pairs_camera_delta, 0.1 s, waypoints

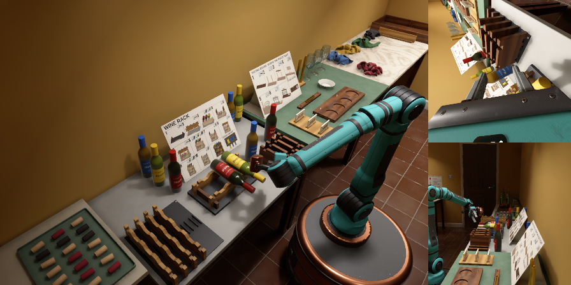R 277 83 1321, 14 -14 98, -8 98 15, 56. Base. Camera 1085, 1 -77 -64

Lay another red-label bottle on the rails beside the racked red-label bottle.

position x=-2 y=-102 z=+27 rotation rx=-14.9 ry=+18.0 rz=+23.7 | base forward=+0 left=+0 turn_left=+0.0
